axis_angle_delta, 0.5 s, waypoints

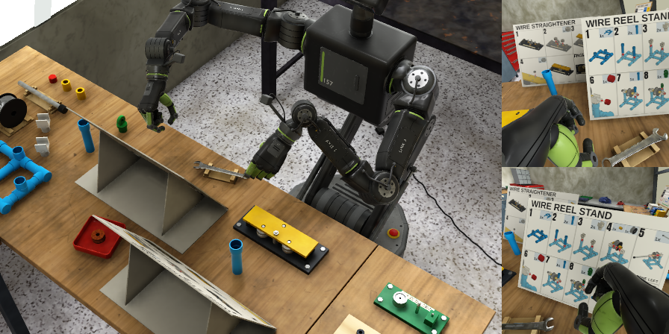R 555 -283 146, 2 52 -85, 100 -1 1, 8, tips 18 31 107, 18 63 108, 7 44 74, -10 40 66, -22 39 59. L 503 -33 97, 17 -49 -85, -96 -27 -4, 13, tips 17 -26 106, 17 -65 107, 7 -43 74, -10 -40 66, -21 -39 59. Base. Camera 1493 802 1497, -52 -44 -73, -63 78 -2

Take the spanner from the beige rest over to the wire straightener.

right position: 0.0 0.0 0.0; gripper: 0.7; thumb: -0.1 0.1 -0.1; index: 0.1 -0.1 0.0; middle: 0.0 0.0 0.0; little: 0.0 -0.1 -0.1
left position: -2.7 -6.7 -4.3; rotation: 0.04 -0.11 0.99 3.9; gripper: 1.2; thumb: 0.0 -0.1 0.1; index: 0.0 -0.2 0.0; ring: 0.0 0.0 0.0; little: 0.0 0.0 0.0
base: 0.0 0.0 0.0
